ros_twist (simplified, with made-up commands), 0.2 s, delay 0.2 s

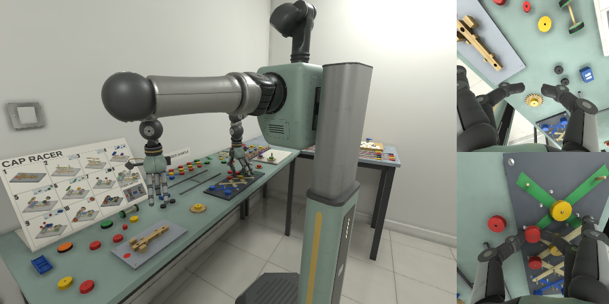R 427 -75 29, -3 0 -100, -98 -21 3, 22, tips 0 -21 143, 23 85 143, 0 19 145, -23 90 140. L 345 439 112, 0 -1 -100, 90 -43 0, 24, tips 0 22 129, 23 -102 129, 0 -20 131, -23 -102 129. Base. Camera -343 751 460, 69 -67 -27, -70 -71 -1

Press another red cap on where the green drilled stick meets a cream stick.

right_twist: {linear: {x: -0.006, y: -0.001, z: -0.049}, angular: {x: 0.00, y: 0.00, z: 0.00}}
right_gripper: {position: 0.007}
right_thumb: {thumb_x: 0.000, thumb_y: 0.000, thumb_z: 0.000}
right_index: {index_x: 0.000, index_y: 0.000, index_z: 0.000}
right_middle: {middle_x: 0.000, middle_y: 0.000, middle_z: 0.000}
right_ring: {ring_x: 0.000, ring_y: 0.000, ring_z: 0.000}
left_twist: {linear: {x: 0.000, y: 0.000, z: 0.000}, angular: {x: 0.00, y: 0.00, z: 0.00}}
left_gripper: {position: 0.025}
left_thumb: {thumb_x: 0.000, thumb_y: 0.000, thumb_z: 0.000}
left_index: {index_x: 0.000, index_y: 0.000, index_z: 0.000}
left_middle: {middle_x: 0.000, middle_y: 0.000, middle_z: 0.000}
left_ring: {ring_x: 0.000, ring_y: 0.000, ring_z: 0.000}
cmd_vel: {linear: {x: 0.000, y: 0.000}, angular: {z: 0.00}}
